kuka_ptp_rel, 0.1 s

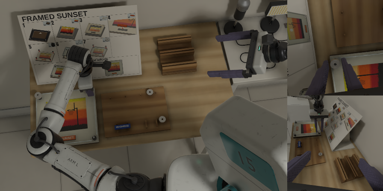R joints 81 43 -77 97 112 -47 146, 531 -1 1066, 19 82 -54, 98 -22 0, 128. L joints 55 61 -56 81 -107 90 -63, 487 444 850, 0 0 -100, -98 -20 0, 34. Torso joints 375. Base. Camera -64 210 2131, 38 2 -92, 5 -100 0

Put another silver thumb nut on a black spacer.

L: PTP_REL {A1 0.61, A2 -0.37, A3 0.03, A4 1.28, A5 -0.03, A6 0.97, A7 1.07}
